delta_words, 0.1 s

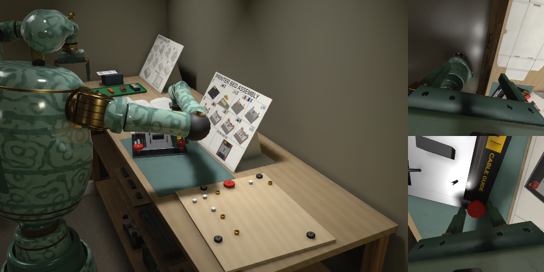R -88 676 1442, 0 100 0, 77 0 64, 49. L -561 481 1671, 0 100 0, 94 0 34, 110. Base. Camera 720, 0 41 91, 100 -1 0

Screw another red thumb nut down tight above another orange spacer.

R right 1 up 1 ccw 28 L right 0 B500500500
